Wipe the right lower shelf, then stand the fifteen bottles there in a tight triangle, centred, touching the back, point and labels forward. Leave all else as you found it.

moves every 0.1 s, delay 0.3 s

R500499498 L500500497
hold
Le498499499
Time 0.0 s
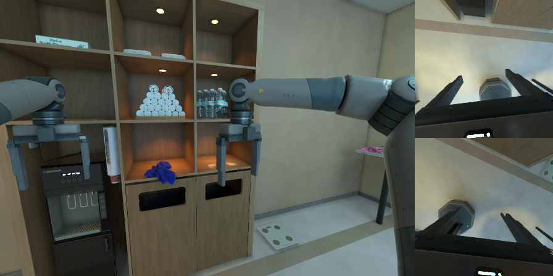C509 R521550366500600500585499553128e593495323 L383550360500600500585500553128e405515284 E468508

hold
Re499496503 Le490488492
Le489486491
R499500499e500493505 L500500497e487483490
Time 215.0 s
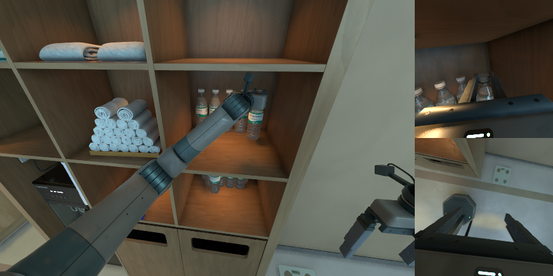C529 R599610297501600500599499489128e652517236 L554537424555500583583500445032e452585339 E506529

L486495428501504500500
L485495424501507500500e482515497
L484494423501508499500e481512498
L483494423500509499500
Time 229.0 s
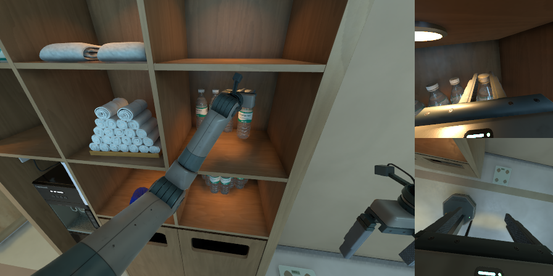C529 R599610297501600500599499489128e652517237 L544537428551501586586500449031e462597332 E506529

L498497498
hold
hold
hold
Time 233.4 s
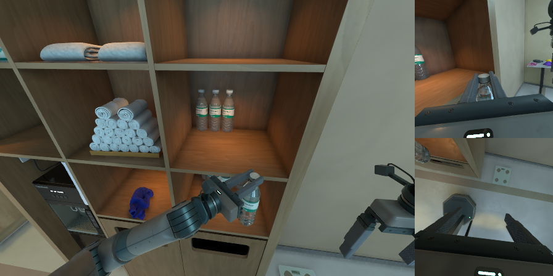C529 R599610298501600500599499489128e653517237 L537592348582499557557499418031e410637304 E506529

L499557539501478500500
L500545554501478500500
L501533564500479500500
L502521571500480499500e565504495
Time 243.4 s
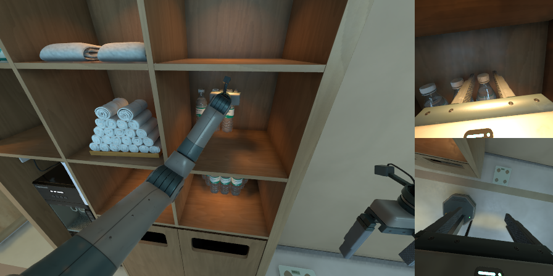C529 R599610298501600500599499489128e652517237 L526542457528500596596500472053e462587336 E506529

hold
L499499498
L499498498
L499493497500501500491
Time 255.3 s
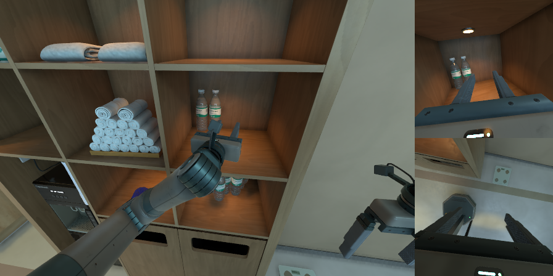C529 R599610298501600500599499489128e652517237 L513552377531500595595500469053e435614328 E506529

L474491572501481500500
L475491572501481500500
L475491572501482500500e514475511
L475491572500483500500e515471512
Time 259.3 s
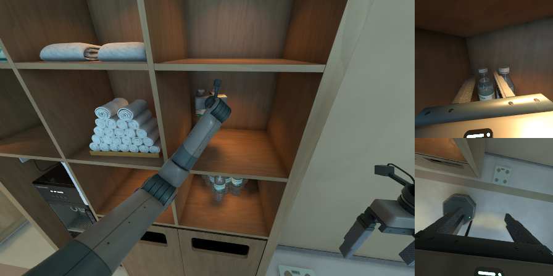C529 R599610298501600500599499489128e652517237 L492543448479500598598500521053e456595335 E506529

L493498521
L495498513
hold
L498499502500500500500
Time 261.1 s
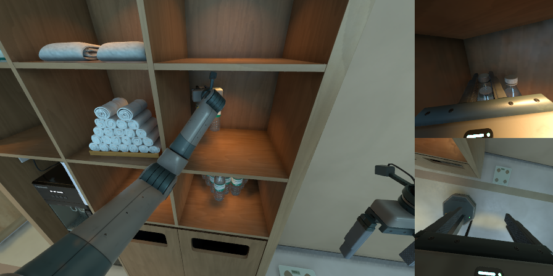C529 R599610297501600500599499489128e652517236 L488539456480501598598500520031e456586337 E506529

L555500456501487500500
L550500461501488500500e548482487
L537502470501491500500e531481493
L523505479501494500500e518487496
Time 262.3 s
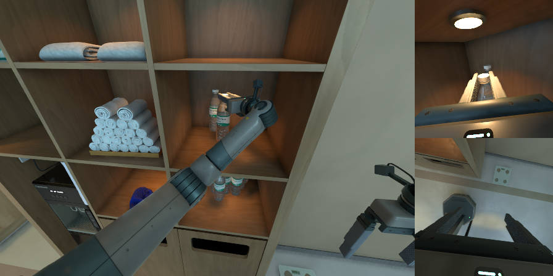C529 R598609297501600500599499489128e652516237 L515542431459500591591500541031e479585330 E506529

L498500499500500499522
hold
hold
L498500498500500500500
L498500499500501500500
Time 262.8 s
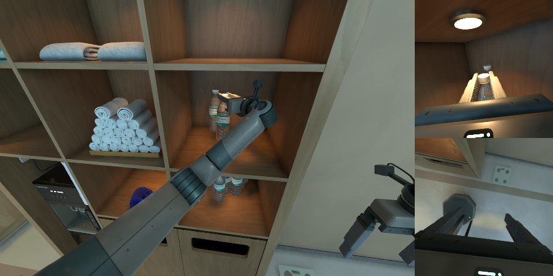C529 R598609298501600500599499489128e652516237 L515542431459500591591500541043e479585330 E506529

L498499499500504500500
L499499499500508500500
L499499499500513500500
L500499499500517500500
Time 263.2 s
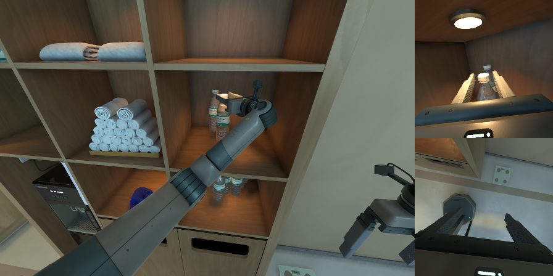C529 R598609298501600500599499489128e652516237 L515542431460500591591500540053e479585331 E506529

L500498499500521500500
L500498499500523500500
L501498499500524500500e461519505
L501498498501524500500
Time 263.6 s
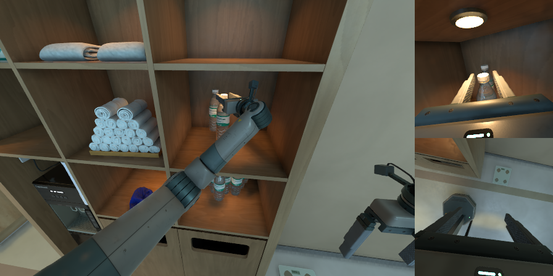C529 R598609298501600500599499489128e652516237 L515542431471500596596500529053e473590331 E506529

L501498498501524500500
L501498498501524500500
L501498498500524500500
L501498498500522500500
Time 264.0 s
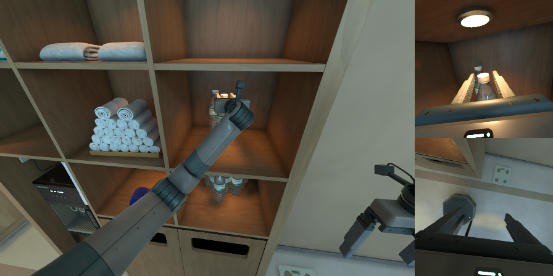C529 R599609298501600500599499489128e652516237 L516542431496500600600500504053e462597333 E506529

L501498497500520500500
L501498497500517500500
L500498497500513500500
L499498498500509500500
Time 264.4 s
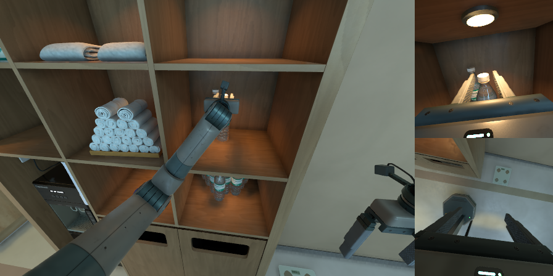C529 R599609298501600500599499489128e652517237 L517542431521500598598500479053e449601334 E506529

L499498498501506500500
L499498499500504500500
hold
hold
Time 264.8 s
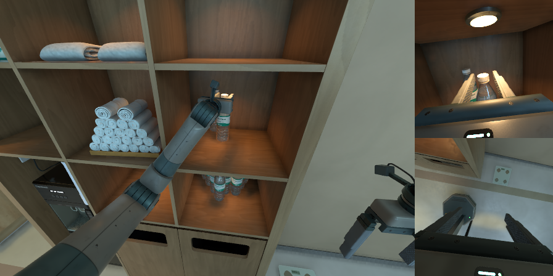C529 R599609298501600500599499489128e653517237 L517542431537500593593500463053e441600335 E506529

hold
L498499498500500499472
hold
hold
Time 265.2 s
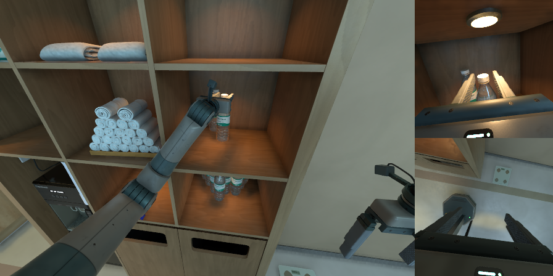C529 R599609298501600500599499489128e653517237 L517542431540500592592500460053e439600335 E506529

hold
L499496498
L499491497500500500492
L500486491
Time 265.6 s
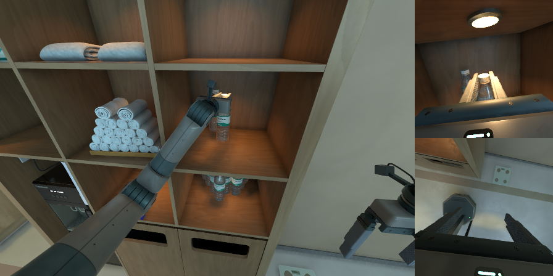C529 R599609298501600500599499489128e653517237 L517542431540500592592500460032e439600335 E506529

L502483481501501500500e498493503
L504484470501502500500e498497501
L507488462501503500500
L507492462501504500500
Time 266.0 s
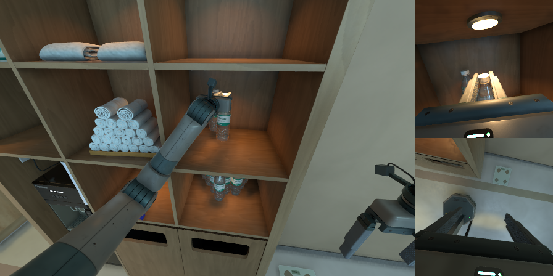C529 R599609297501600500599499489128e652517236 L518540429540501592592500460031e439599335 E506529

L506495468
L503497478
L501497488
hold
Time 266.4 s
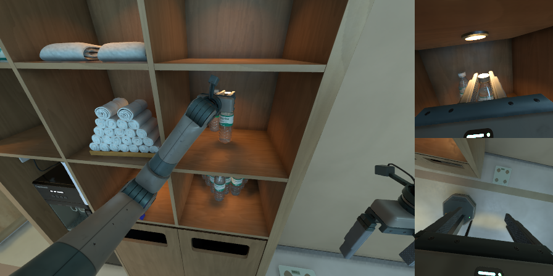C529 R599609297501600500599499489128e653517237 L520537419543501590590500457031e439599335 E506529

hold
hold
hold
hold
L498496497
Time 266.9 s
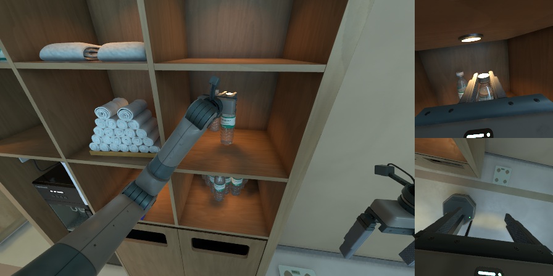C529 R599610297501600500599499489128e652517237 L521537415544500590590500456031e439601335 E506529

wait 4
L501497490501501499500
L503497480501502499500
L508496463501503499500
L511495448500504500500
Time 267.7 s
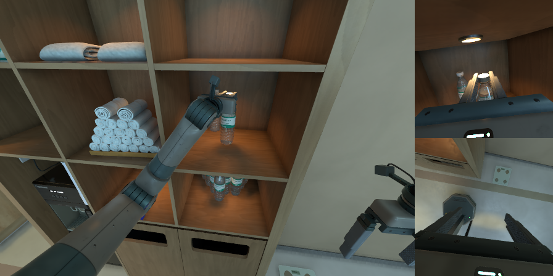C529 R599610297501600500599499489128e653517237 L521537415544500590590500456031e439600335 E506529

L515495435500506500500e509506497
L517495428500506500500e511506497
L518495425501507500500
L517495425501507500500
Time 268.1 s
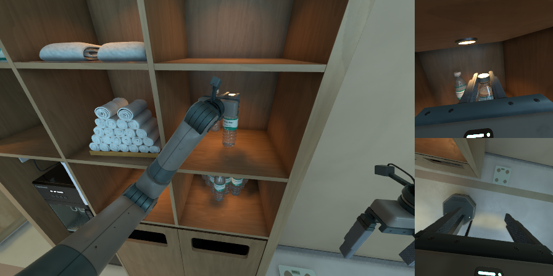C529 R599610297501600500599499489128e653517236 L523537406546500589589500454031e440602334 E506529

L517495425501507500500
L518496425500507500500
L518498425500507500500
L519504426500507500500e532502494
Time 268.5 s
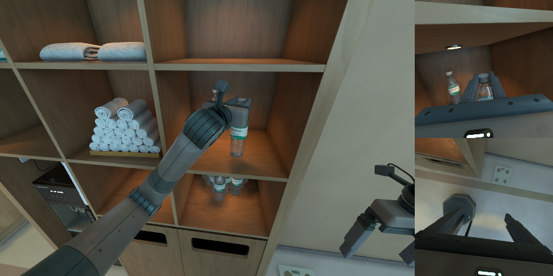C529 R599610298501600500599499489128e652517237 L529535381553500585585501447031e446604333 E506529

L518518434501506500500e524514488
L517535445501505500500e512529482
L513551464500504499500e494546474
L510563480500504499500e479557467
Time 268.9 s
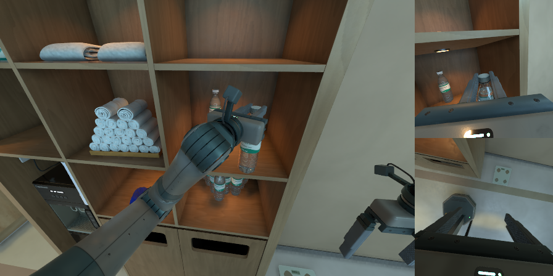C529 R599610298501600500599499489128e652517237 L534536360558500581581501442031e454604331 E506529

L508569493e466560464
L506573499e460558461
L506573500
L504574500
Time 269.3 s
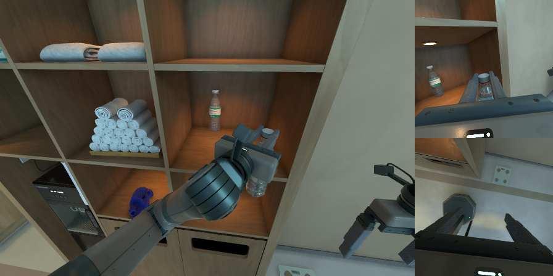C529 R598610298501600500599499489128e652516238 L539550347562500578578500438031e455616325 E506529

L503574500e462545455
L501574500500499500500e463540455
L498574499500498500500e467536453
L496573499500496500500e473533451
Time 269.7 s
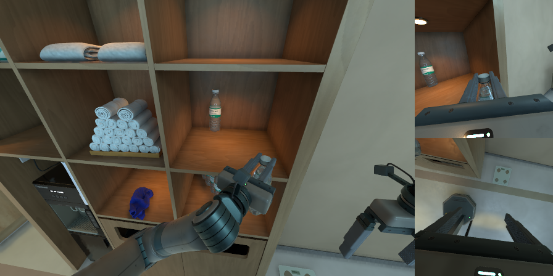C529 R599610298501600500599499489128e652517237 L542576347563500578578500437031e440638308 E506529

L494573501500494500500e479531448
L492572507500491500500e488528449
L488566519501486500500e500525452
L485559531501481500500e514520460
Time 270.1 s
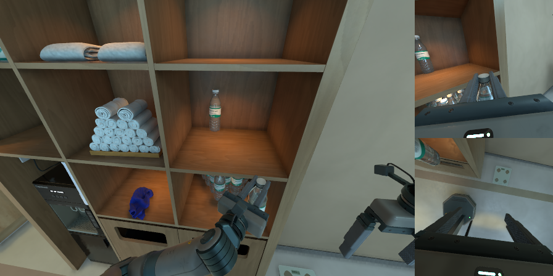C529 R599609298501600500599499489128e652517237 L542597348562500579579500438031e432647296 E506529

L484545543501477500500e528513472
L483533551501475500500e538507484
L483521556501474500500e545501496
L482513558501474499500e549496504
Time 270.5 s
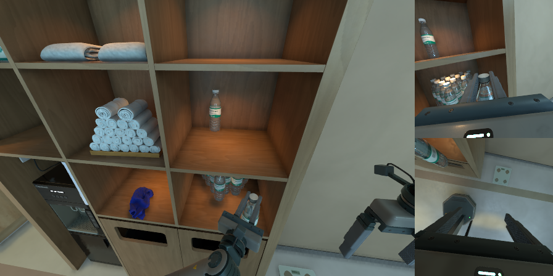C529 R599609298501600500599499489128e653517238 L540619353550499586586500450031e430655281 E506529

L482507559501474499500e552490512
L482504560501475499500e553485518
L483504562501476499500e552479525
L485504564501477499500e550474532
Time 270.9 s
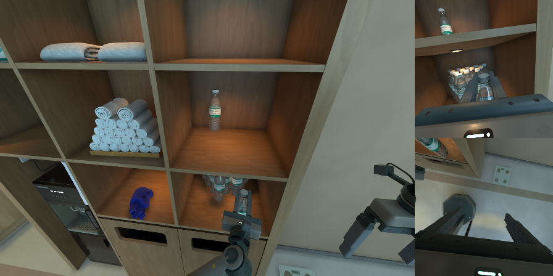C529 R599610298501600500599499489128e652516238 L535629371525498597597501475031e442657277 E506529

L489504563501482499500e543470536
L492504560500488499500
L495502551
L497501542
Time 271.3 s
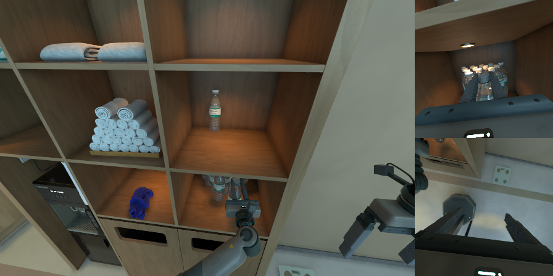C529 R599610298501600500599499489128e652516238 L530632391499497600600500501031e457652283 E506529

L498500531
L499499522
L499501512
L500502504
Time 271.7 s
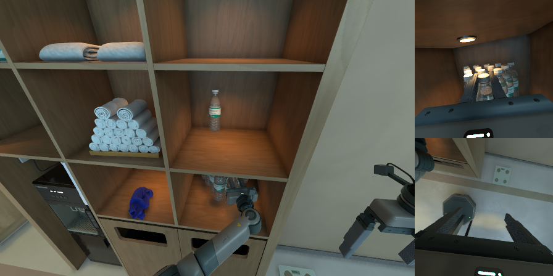C529 R598610298501600500599499489128e652516237 L528635408488497599599500512031e466643292 E506529

L499501500
hold
hold
hold
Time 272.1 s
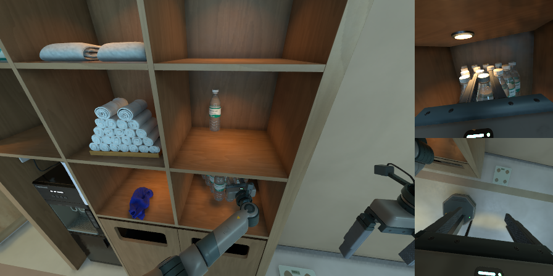C529 R598610298501600500599499489128e652516237 L529636414488498599599500512031e468641296 E506529

L498497499502500500500
L498498498501499500515
hold
hold
L498501499500500500500
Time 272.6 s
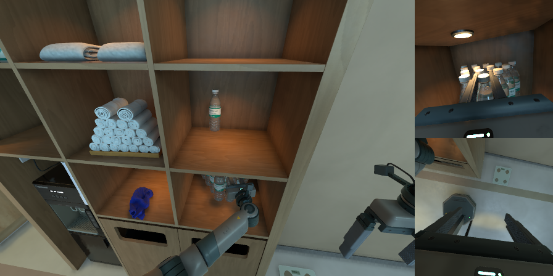C529 R598609298501600500599499489128e652516237 L529637414488498599599500512031e468641296 E506529

L499500498
L500499491
L501499481499501500507
L503497464498502500500
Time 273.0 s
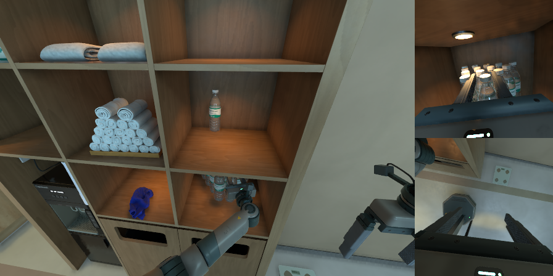C529 R598610298501600500599499489128e652516238 L529636414487497599599499513046e468640296 E506529

L504496449497504500500e486522472
L504493438498510500500
L503491432499517500500
L503490429500522500500
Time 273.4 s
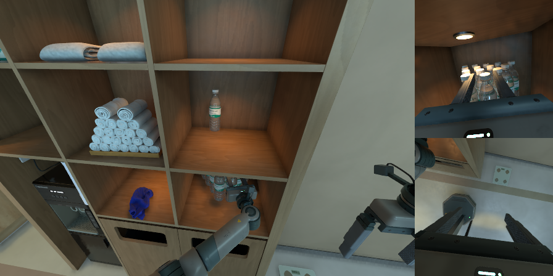C529 R598610298501600500599499489128e652516237 L529636409489498599599500511053e467643293 E506529

L503488428501524500500e439525470
L503486428501525500500e438518477
L504483430501526500500e438511484
L505478435501526500500e442505493
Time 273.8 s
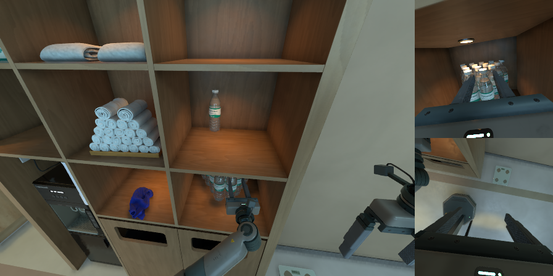C529 R598610298501600500599499489128e652516238 L531635389503501600600500497053e455653282 E506529

L506471441501526500500e445498504
L506462449501526500500e450490519
L507453457501526500500e456481534
L508442469500525500500e463471551
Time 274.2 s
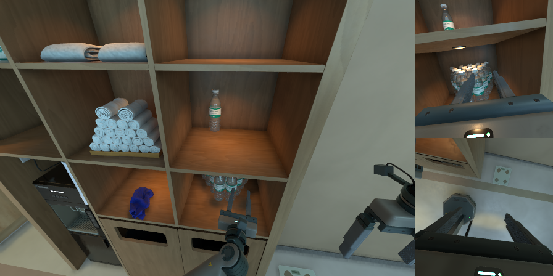C529 R599610298501600500599499489128e652517238 L533629365534500594594500466053e432658276 E506529

L509434478500524500500e471461564
L508427487500521500500e478453571
L505425493500518500500e484448571
L500424498501513500500e491446565
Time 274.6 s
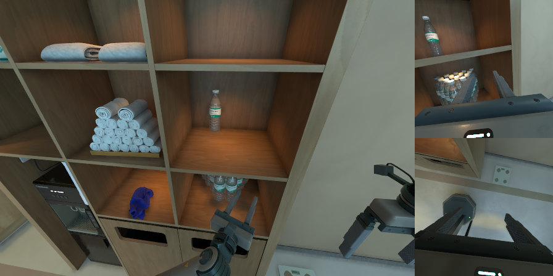C529 R599609298501600500599499489128e653517238 L535617353555500583583500445053e422653284 E506529

L493424501e498448558
L484426504501500500500e507452551
L477428508500494500500e516456545
L471432517500488500500e522458540
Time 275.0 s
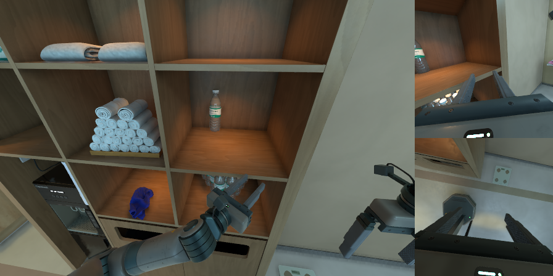C529 R599610298501600500599499489128e653517237 L537594350571500570570500429053e417638305 E506529

L467436527500483500500e524458536
L466445539500481500500e520460531
L467452550500480499500e515463526
L469462559500480499500e509468520
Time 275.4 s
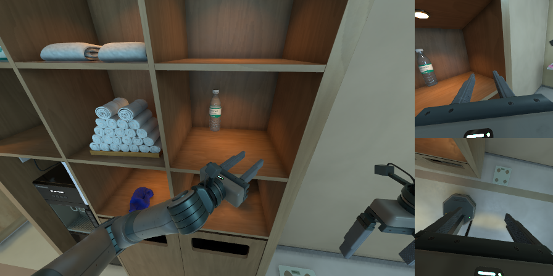C529 R599609298501600500599499489128e653517237 L531571353569500572572500431053e421623320 E506529

L471469565500481499500
L473476568500482500500
L476482570500484500500
L478486571501485500500e503483509
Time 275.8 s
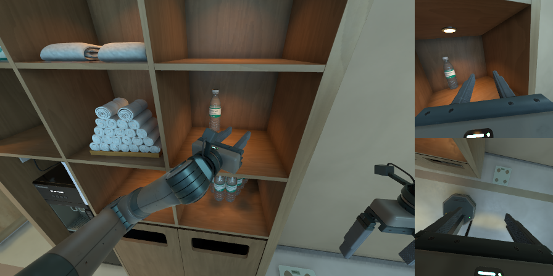C529 R599609298501600500599499489128e652517237 L521555368553500585585500447053e426611329 E506529

L479489572501485500500e504483509
L480490573501485500500e507482509
L480490573500486500500e511481509
L482491573500487500500e514480509
